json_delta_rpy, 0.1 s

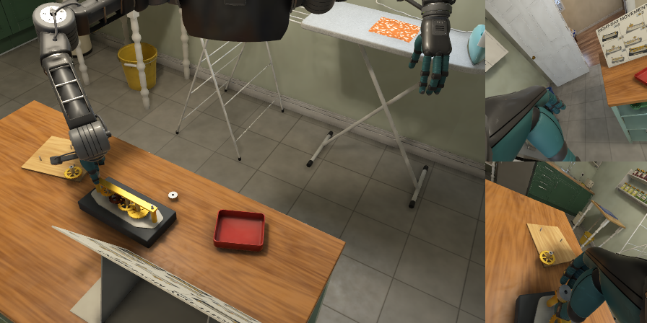R 505 -356 104, 1 0 -100, -91 -42 -1, 31, tips 15 24 124, 23 70 126, 7 70 126, -10 40 66. L 382 467 377, 0 0 -100, -100 0 0, 96, tips 15 12 123, 21 -106 124, 4 -106 125, -13 -107 122. Base. Camera 1291 45 906, -73 0 -68, -3 100 3

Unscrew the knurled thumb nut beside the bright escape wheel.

{"right": {"rotation": {"roll": 0.0, "pitch": -0.1, "yaw": -11.5}}}
